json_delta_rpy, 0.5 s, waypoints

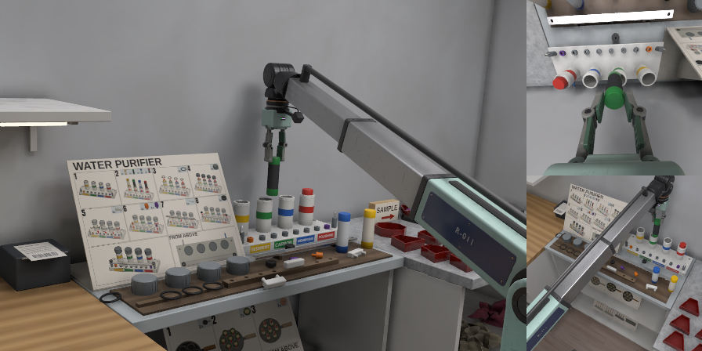R 975 -193 252, 0 -1 -100, 0 100 -1, 32. Base. Camera -327 943 495, 75 -64 -17, -64 -77 6

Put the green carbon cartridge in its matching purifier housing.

{"arm": {"position": {"x": 16.5, "y": 11.8, "z": -2.2}, "rotation": {"roll": 0.5, "pitch": -0.1, "yaw": 0.0}, "grip": 0.00}, "base": {"forward": -0.2, "left": 0.0, "turn_left": 0.0}}
